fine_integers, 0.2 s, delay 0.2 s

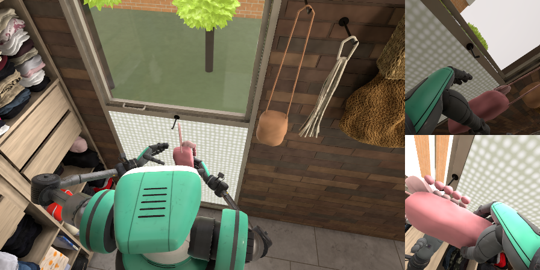R 488 57 917, -12 98 18, 99 12 1, 56, tips 15 11 124, 21 82 125, 4 82 125, -13 80 122, -27 82 109. L 475 161 1011, 13 -99 1, -99 -13 0, 96, tips 15 13 123, 21 -104 125, 4 -107 125, -12 -108 121, -28 -105 102. Camera -243 -165 2003, 66 12 -74, 18 -98 0
48816,5682,91740,-9867,-11246,-11972,5578,1451,1117,12419,2110,8159,12530,361,8231,12527,-1281,7951,12199,-2728,8179,10930,47549,16096,101144,12984,-11414,13050,9600,1519,1297,12275,2060,-10385,12483,399,-10677,12515,-1246,-10774,12112,-2800,-10513,10173

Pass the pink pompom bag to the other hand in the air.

48964,5271,91650,-9454,-11235,-11964,4237,1681,3488,12127,2111,6680,12329,410,7856,12572,-1281,7552,12196,-2724,8167,10931,47900,11879,100812,12983,-11417,13054,9081,1515,116,12566,2045,-9771,12606,399,-10098,12512,-1239,-10138,12120,-2797,-10037,10472
